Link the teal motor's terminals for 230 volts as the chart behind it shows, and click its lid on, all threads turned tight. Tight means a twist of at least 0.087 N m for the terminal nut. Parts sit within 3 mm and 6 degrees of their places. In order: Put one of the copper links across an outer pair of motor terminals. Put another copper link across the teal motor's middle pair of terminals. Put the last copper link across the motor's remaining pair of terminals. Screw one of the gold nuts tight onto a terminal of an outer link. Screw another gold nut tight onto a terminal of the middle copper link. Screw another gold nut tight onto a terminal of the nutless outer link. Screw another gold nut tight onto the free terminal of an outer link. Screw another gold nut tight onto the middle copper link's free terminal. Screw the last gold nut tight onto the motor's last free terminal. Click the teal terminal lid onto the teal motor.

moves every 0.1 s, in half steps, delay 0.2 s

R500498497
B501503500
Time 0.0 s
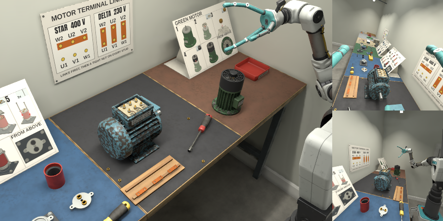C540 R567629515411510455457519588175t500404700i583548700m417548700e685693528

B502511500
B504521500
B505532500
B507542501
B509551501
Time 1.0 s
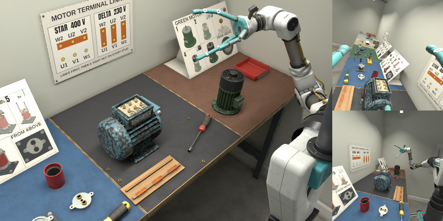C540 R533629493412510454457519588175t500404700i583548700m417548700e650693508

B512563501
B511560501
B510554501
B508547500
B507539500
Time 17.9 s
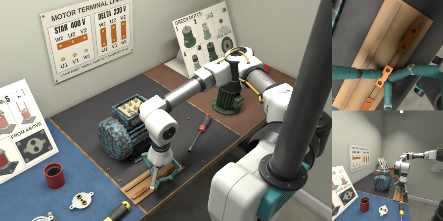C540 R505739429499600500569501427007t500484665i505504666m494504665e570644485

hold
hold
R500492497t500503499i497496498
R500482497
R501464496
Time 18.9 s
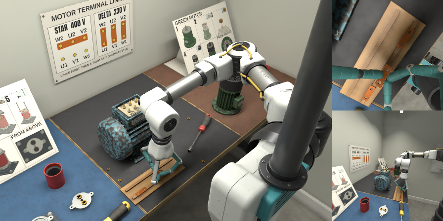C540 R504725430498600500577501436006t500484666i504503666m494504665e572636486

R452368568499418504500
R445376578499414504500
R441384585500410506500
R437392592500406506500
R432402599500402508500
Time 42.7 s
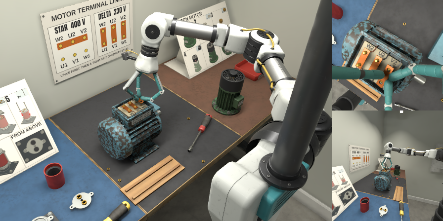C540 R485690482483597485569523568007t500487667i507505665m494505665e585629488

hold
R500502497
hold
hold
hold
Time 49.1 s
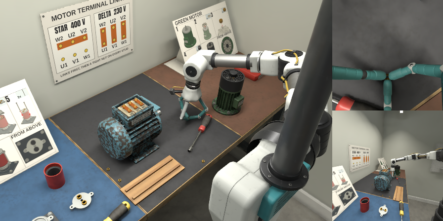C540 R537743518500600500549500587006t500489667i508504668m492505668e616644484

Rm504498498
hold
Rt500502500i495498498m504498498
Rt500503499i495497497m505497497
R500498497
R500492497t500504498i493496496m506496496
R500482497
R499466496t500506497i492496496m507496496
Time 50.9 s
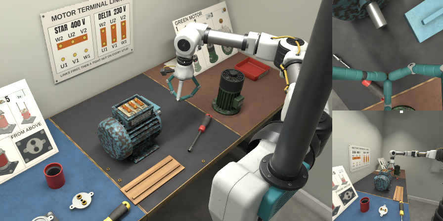C540 R522706508500600500515500599004t500492665i507504666m493504666e606631487

R395412430500440500500e402460505
R391420425500438500500
R388428423500438500500
R384438418500436500500
R381454418500434500500
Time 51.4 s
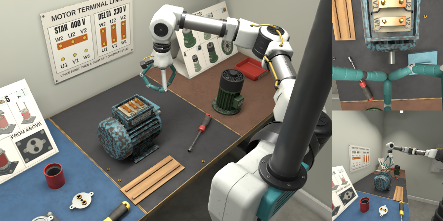C540 R499686493500600500470500595004t500492665i507504666m493504666e584623488

R384482421499438501500
R398512430499446501500
R431534451500464500500
R463538472501482501500
R489528489
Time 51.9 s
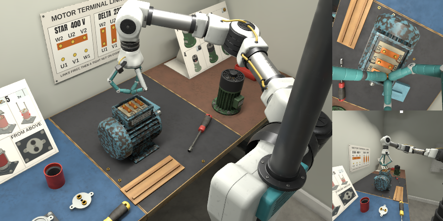C540 R475681477501600500431501572004t500492665i507504666m493504666e561621483

R499512496
hold
hold
hold
R500498497
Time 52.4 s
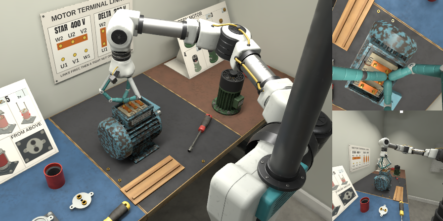C540 R472686475500600500428500569004t500492665i507504666m493504666e560623483

hold
R500500497
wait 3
R500504497500494500500m506495497
R499510496500488500500
R499514496500486500500
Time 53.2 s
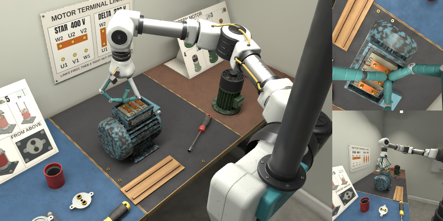C540 R472687475500600500427500568004t500491666i507504667m493504667e560623483

R499514496500490500500
R499512496
R500508497
R500504497
hold
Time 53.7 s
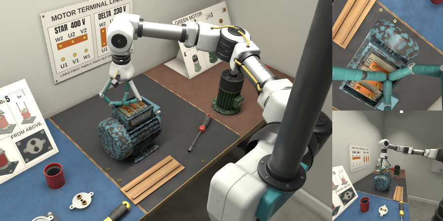C540 R472690475500600500423500564004t500491666i507504667m493504667e560625483

Ri494495495
hold
hold
R501498496500544500500
R501498496500590500500e503494500
R501498496500624500500
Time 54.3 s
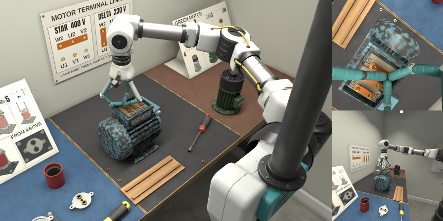C540 R472690475500600500427500568004t500491666i507504667m493504667e560625483

R501498496501632499500
R500498494500634500500
R500498494500636500500
R500498494500636500500
R499498493500636500500
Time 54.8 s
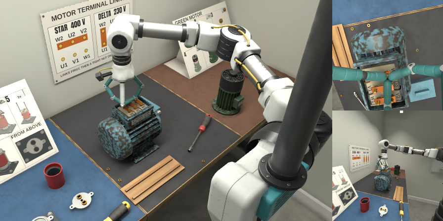C540 R472690475500600500515500599004t500491666i507504666m493504667e560624483

R499498493501636499500
R497498494503636500500e503494500
R497498494503634500500
R497498494501634501500
R497498494500636500500
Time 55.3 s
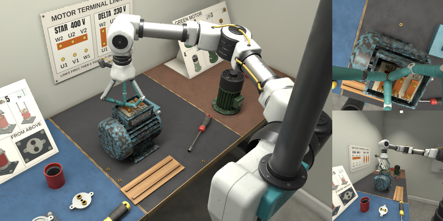C540 R473690475500600500592500539004t500492666i507504666m493504667e561623483

R496498496500636500500
R496498496500636500500
R496498496501636499500e501492499
R496498496501636499500
R497498497501634499500
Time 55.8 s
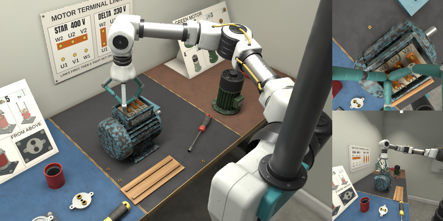C540 R472690474500600500581500442004t500492665i507504666m493504667e561622483

R497500497500634500500
R497500497500636500500
R496500499500636500500
R497498500501636499500
R499498499500636500500e503492500
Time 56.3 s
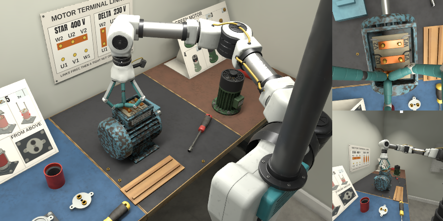C540 R472690474500600500493500400004t500492666i507504666m493504667e560621483

R499500499500628500500
R499498499500590500500
hold
R500498497500516500500
hold
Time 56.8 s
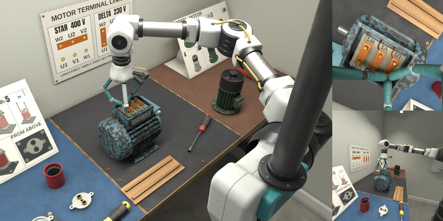C540 R472690474500600500424500435004t500492666i507504666m493504667e560619482

hold
hold
R500498497500450500500t500504497i495497497m504495497
R500498497500402500500t500501499i498499499m502498499
R500498497500366500500t500499500i501500500m500501500
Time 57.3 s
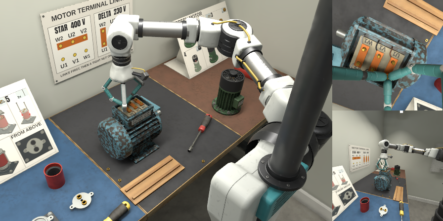C540 R472690474500600500427500431004t500491666i507504666m493504667e560619482

R501498499500358500500t500499500i501501500m499501500
R501500499500356500500t500498500i502501500m498502500
R501500499500354500500t500497500i502501500m497502500
R500498497500354500500t500498500e500502500
R500498497501354501500i502501500m498501500
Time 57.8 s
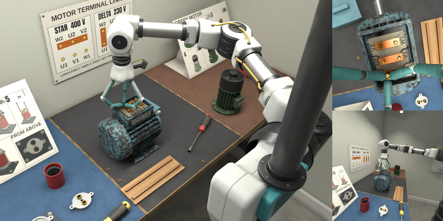C540 R472691474500600499522499403009t500489665i510505667m491506667e560622483

R500496497501354501500t500499501m498501500
R501498496501354501500
R500498497500354500500t500499502i501500501
R500498497500354500500t500499501
R500496497500354500500
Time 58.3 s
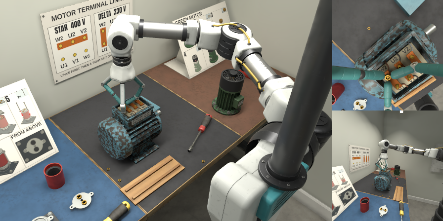C540 R472691474500600500597500476013t500487667i512506667m489507667e561622483

R500496497500354500500
R501498499500354500500
R500500497500354500500
R499498499500354500500e500502500
R499496499500354500500
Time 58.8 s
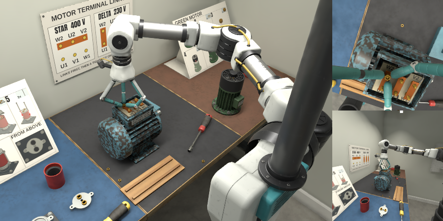C540 R472691475500600500566500576014t500487667i512506668m488507667e560624483

R497496497500356500500
R499498496500356500500
R499498496500354500500
R500498497500354500500
R500498497500354500500
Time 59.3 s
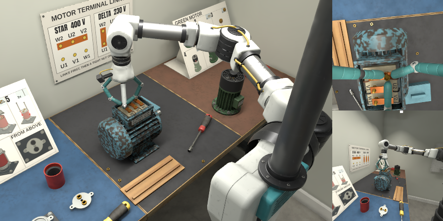C540 R472690475500600500463500593014t500487667i512506668m488507667e560625483

R500498497500362500500t500502501i497499500m502498501
R500498497500398500500t500505501i495498500m504497501
R500498497500438500500t500505500i495498500
Rt500500499i495497500m505497500
Rt500502499i499499499m502499499
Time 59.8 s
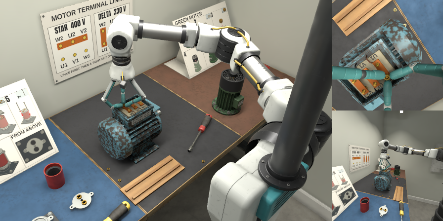C540 R472690475500600500405500530007t500490669i508505668m491505668e560626483

Rt500505497i496497496m505497496
Rt500506497
Ri495497497
R499500496500508500500t500504498m505497496
R500500497500548500500t500505498i494496496m506496496e500494500
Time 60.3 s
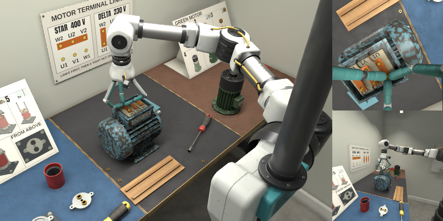C540 R472690475500600500404500527005t500491666i508505667m492504668e560626483

R500500497500596500500i493496496m507496496
R500498497500630500500
R500498497500644500500t500506497i492495495m509495495
R500498497500648500500
R501498496501648499500
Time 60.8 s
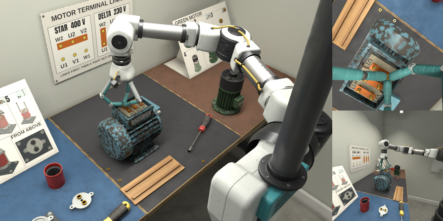C540 R472690475500600499450500587005t500492666i507505667m492504668e560625483

R501498496501648499500
R500498494503646500500
R500498494501646501500
R500498494501646501500e500494500
R499498496500648500500i493493495m510496494
